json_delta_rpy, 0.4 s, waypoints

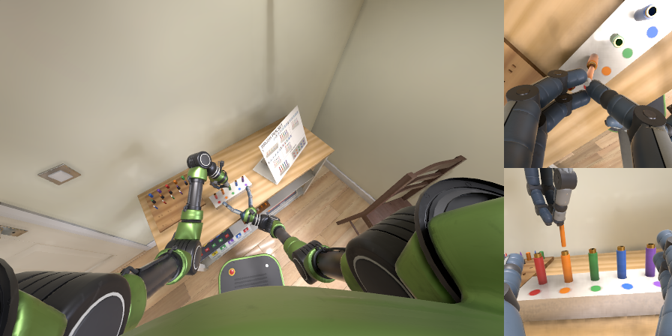R 471 16 99, 85 45 26, 47 -88 0, 126, tips 0 -75 146, 12 74 147, -12 74 147. L 520 93 149, 10 8 -99, -38 -92 -11, 0, tips 0 7 145, 12 -9 146, -12 -4 145. Base. Camera 102 -11 939, 54 -8 -84, -15 -99 0

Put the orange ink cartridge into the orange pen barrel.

{"right": {"position": {"x": -0.1, "y": 0.1, "z": 0.0}, "thumb": {"thumb_x": 0.0, "thumb_y": 0.1, "thumb_z": 0.0}, "index": {"index_x": 0.0, "index_y": -0.1, "index_z": 0.0}, "middle": {"middle_x": 0.0, "middle_y": -0.1, "middle_z": 0.0}}, "left": {"position": {"x": 0.4, "y": 1.2, "z": -4.2}, "thumb": {"thumb_x": 0.0, "thumb_y": -3.4, "thumb_z": -1.9}, "index": {"index_x": 0.0, "index_y": 6.6, "index_z": -2.9}, "middle": {"middle_x": 0.0, "middle_y": 0.3, "middle_z": -0.2}}, "base": {"forward": -0.1, "left": -0.2, "turn_left": 0.0}}
